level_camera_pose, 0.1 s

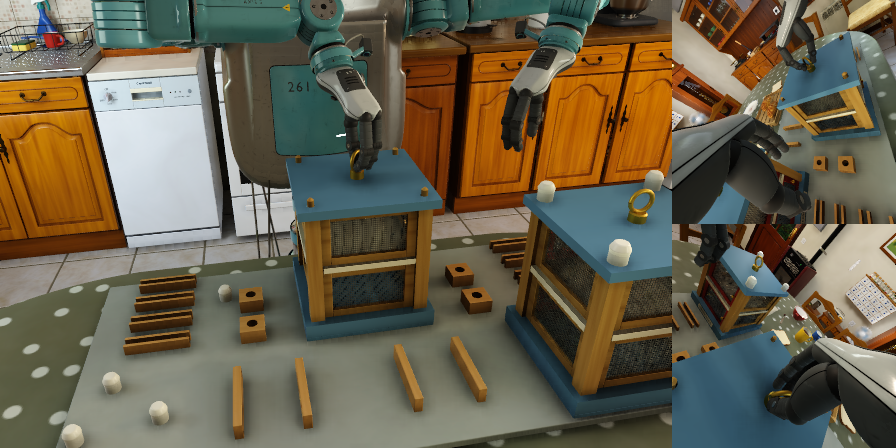R 29 318 792, -1 100 1, 45 1 -89, 13, tips 15 33 124, 21 60 126, 4 61 126. L 296 305 848, 0 100 0, 65 0 76, 60, tips 15 -9 125, 21 -84 126, 4 -84 125. Base. Camera 591, -1 48 88, 100 3 0
R507579448499600501545501411013t500500500i500500500m500500500 L574576462500600500565500576060t500500500i500500500m500500500 B500500500

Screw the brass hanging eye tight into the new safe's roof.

R508579448499600500529500404012t501501500i500499500m500499500 L574576462500600500565500576061
